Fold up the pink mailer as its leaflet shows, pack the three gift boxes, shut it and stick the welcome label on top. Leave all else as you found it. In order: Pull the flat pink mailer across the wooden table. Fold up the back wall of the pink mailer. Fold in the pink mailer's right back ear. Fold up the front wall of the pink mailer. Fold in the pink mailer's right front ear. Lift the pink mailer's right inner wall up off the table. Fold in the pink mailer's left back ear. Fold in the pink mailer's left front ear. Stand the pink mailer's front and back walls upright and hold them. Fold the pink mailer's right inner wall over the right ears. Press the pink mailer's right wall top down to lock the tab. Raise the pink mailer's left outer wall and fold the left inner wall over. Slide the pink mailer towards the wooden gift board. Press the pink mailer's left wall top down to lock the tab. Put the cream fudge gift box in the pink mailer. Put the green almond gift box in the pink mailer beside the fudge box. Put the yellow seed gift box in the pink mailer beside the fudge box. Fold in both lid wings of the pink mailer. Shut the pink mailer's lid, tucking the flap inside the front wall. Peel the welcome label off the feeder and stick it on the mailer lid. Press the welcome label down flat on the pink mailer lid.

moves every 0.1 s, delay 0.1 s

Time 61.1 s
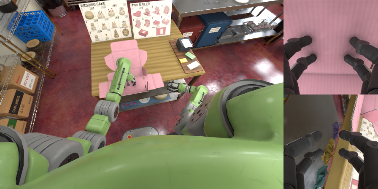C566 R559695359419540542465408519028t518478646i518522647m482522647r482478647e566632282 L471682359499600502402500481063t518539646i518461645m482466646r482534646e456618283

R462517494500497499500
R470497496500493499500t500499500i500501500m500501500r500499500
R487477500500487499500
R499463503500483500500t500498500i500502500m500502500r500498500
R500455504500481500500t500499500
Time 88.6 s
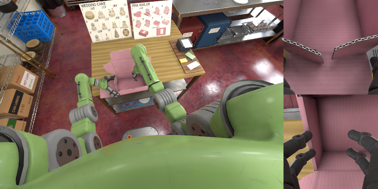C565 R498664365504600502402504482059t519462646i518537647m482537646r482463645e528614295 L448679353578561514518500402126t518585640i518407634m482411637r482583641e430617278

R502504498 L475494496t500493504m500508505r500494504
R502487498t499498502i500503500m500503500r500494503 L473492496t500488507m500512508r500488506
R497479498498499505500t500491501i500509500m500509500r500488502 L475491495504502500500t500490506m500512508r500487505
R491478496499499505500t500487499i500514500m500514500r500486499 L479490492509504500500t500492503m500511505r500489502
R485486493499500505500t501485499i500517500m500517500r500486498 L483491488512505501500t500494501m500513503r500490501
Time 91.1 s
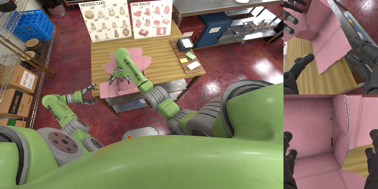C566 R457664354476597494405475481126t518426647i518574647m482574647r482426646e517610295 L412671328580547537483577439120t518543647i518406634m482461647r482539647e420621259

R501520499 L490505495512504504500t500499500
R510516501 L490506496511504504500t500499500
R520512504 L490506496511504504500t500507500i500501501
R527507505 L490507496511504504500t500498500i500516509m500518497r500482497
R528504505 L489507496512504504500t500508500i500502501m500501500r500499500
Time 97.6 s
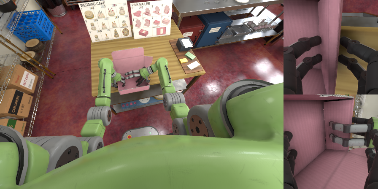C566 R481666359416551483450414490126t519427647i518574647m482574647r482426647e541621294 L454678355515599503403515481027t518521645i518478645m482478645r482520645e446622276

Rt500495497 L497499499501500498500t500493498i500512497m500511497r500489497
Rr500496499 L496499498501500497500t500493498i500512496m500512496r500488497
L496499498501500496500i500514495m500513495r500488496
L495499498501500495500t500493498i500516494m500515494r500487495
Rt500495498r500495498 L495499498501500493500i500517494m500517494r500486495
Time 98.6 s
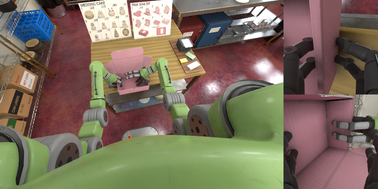C566 R481666359415550483451414490126t519427646i518574647m482574647r482427647e541621294 L452678354534594506408534482015t518514644i518483645m482484645r482514643e441624274

Rt499494498r500494497 Lt500492496i500514493r500484493
Li500514493m500514493r500483492
Rr500494497 Lt500491496i500516492m500515492r500482491
Lt500491496i500517491m500517491r500481491
R500497498 L500498499500501503500t500490495i500518490m500518490r500480490
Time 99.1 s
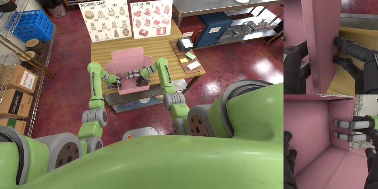C566 R481666359416551483450414490126t518426647i518574647m482574647r482426646e541621294 L451678354539592507410540482006t518511643i518489643m482489643r482512643e441624274

R500487498 L501496500498501509500t500489495i500519490m500519490r500478490
R501472498501500497500t500506500i500494500m500494500r500506501 L501495499497500514500i500520489m500520489r500478489
R503458496502500490500t501515502i500489500m500488500r500516502 L501495499497500516500t500488494i500521488m500521488r500478488
R505458494504500482500t501515502i500489500m500489500r500516502 L499497495498500512500t500487494i500521488m500522488r500477488
R506471492505500476500t500510500i500489499m500490499r500513500 L494498490499500506500t500486493i500521488m500523488r500476487
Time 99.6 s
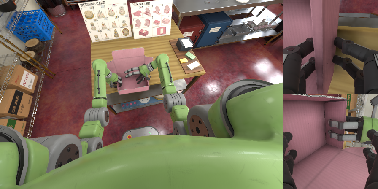C566 R482658358418554483447416490126t518427646i518569647m482570647r482426646e541618291 L451677354525597504405525481005t518511643i518490643m482490643r482510643e444623275

R506483492506501472500t500507500i500489500m500490500r500512500 L490500485500501501500t500485492i500522488m500523487r500475486
R506491492506501470500t500505500i500488500m500489500r500512500 L490500484i500523487m500524486r500474485
R505496494505500476500t500506500i500495500m500490500r500505500 L492499488t500484491i500524486m500525485r500473483
R503499497502500488500t500507500i500495500m500496500r500505500 L497499494
Rt500508500m500497500 L500499498t500482490i500525485m500527484r500471482
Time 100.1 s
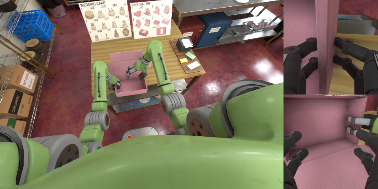C566 R487648355454588492413453484091t519444647i518551647m482551647r482449647e536611288 L447677349517598503403517482004t518511643i518491642m482490642r482510643e445624270

Rt500503500i500489500m500490500r500511500 Li500526484m500528483r500470481
Rt500517499i500469496m500468495r500531496
Rt500501500i500501500m500501500r500499500
R500499498t500498499
R500498497t500494500 L499499498
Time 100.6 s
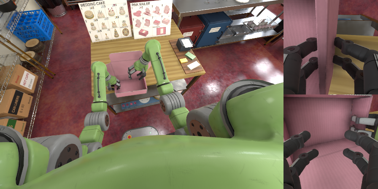C566 R487648355456590491412455484057t518458647i518531646m482531645r482469645e535611288 L447677348517599503403517482004t518511643i518491642m482490642r482510642e444624269

R501499497
L500498498
hold
R500499499
L500500499
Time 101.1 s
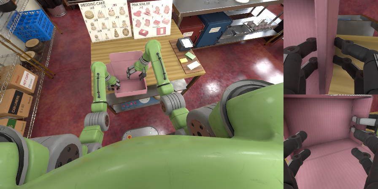C566 R487648354456589492412455484079t518453647i518547647m482547647r482453647e535611287 L447676348517599503403517482004t518511643i518491642m482490642r482510642e444624269

B501497500
B505489501
B510478501
B514468502
B518459502
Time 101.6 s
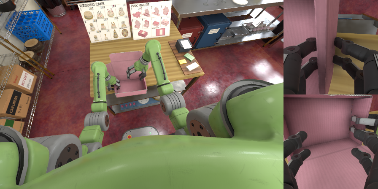C565 R488648355457590492412456484079t518453647i518547647m482547647r482453647e536611288 L448677349517598503403518482004t518511643i518491642m482490642r482510642e445624270

B521452503
B524446503
B526442503
B527439503
B527438503
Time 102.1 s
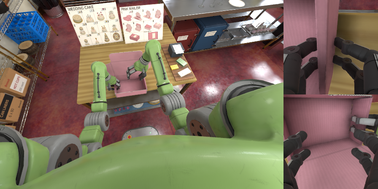C566 R487648354456590492412455484079t518453647i518547647m482547647r482453647e535611288 L447677348517598503403517482004t518511643i518491642m482490642r482510642e444624270

B526440504
B526442503
B525444506
B521446512
Lt501481489i500525485r500470480 B515455507
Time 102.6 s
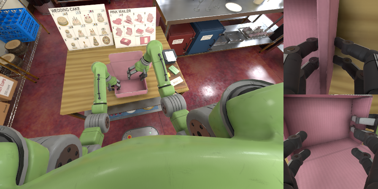C567 R491649350457590491411456485079t518453647i518547647m482547647r482453647e544611278 L451678343518598502403518482004t518511643i518491642m482490642r482510642e453624260

B511466501
B507478499
R494503496 B506491498
hold
L496502498
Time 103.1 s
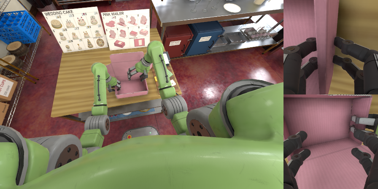C567 R489648348456589492412455484079t518453647i518547647m482547647r482453647e539611277 L449676341516599503403517482004t519510642i518491642m482490642r482510642e447625259

hold
hold
hold
hold
hold
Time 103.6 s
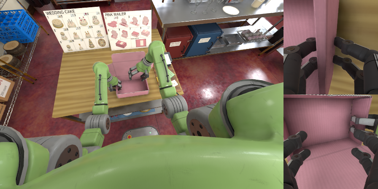C566 R493648350456590492412456484079t518453647i518547647m482547647r482453647e545611280 L453677344517598503403517482004t519510642i518491642m482490642r482510642e453624262

hold
hold
hold
R501500497 L500499497
L502499498
